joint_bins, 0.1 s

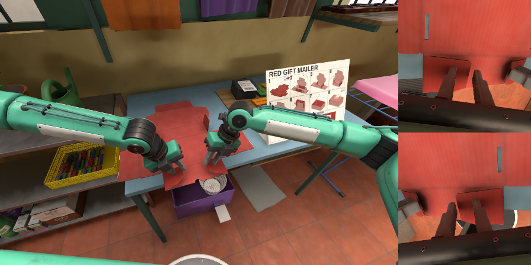R joints 79 32 -85 111 94 -74 56, 482 -12 34, -15 36 -92, 32 -86 -39, 26. L joints 104 46 -116 133 79 -51 110, 438 102 34, 14 -36 -92, 34 -86 39, 27. Torso joints 520. Base. Head 4 44. Camera 137 6 515, 71 5 -70, 7 -100 0

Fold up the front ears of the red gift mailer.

136 127 131 127 132 119 130 72 137 129 132 128 144 117 121 121 128 128 128 128 128 128
